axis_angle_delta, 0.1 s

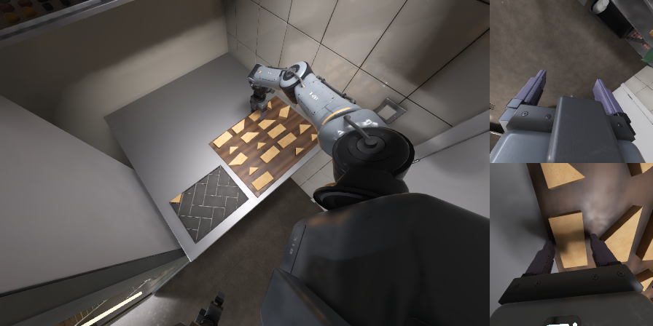R 406 -691 38, 0 0 -100, -94 33 0, 68. L 170 250 37, 0 0 -100, 0 -100 0, 94. Base. Head -64 67. Camera 185 -52 842, 17 -35 -92, -90 -43 0

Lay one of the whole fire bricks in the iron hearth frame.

right position: 0.0 0.0 0.0; gripper: 4.3
left position: 0.0 0.0 0.0
base: 0.0 0.0 0.0
head: 0.1 0.0
